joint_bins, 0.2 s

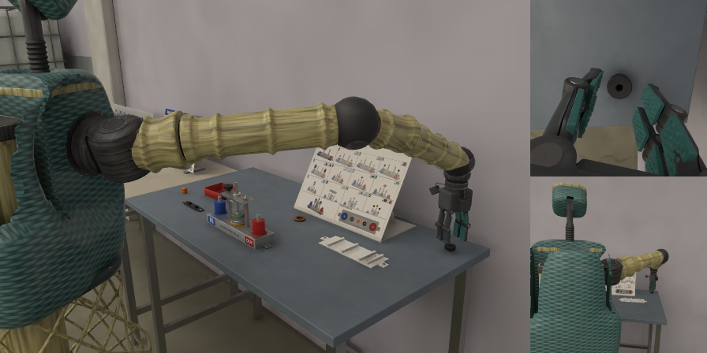R joints 109 65 36 55 -62 -66 -66, 718 -896 55, 0 0 -100, 72 -69 0, 46. Torso joints 729. Base. Camera -678 -1042 668, 83 47 -30, 48 -88 -4

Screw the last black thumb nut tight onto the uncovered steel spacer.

121 126 129 125 132 132 126 106 128 128 128 128
